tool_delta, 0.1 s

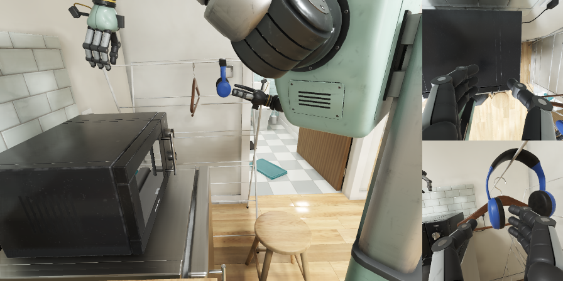R 115 188 1101, -94 -29 17, 16 5 99, 57, tips 0 -38 145, 23 37 147, 0 37 147, -23 37 147. L -317 15 711, -22 97 12, 12 -10 99, 52, tips 0 36 145, 23 -34 147, 0 -34 147, -23 -34 147. Camera 1338, -1 38 93, 100 4 0

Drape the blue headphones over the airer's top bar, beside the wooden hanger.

R500500470500500500501t500500500i500500499m500500500r500500500 L500500500500500500501t500500500i500500500m500500500
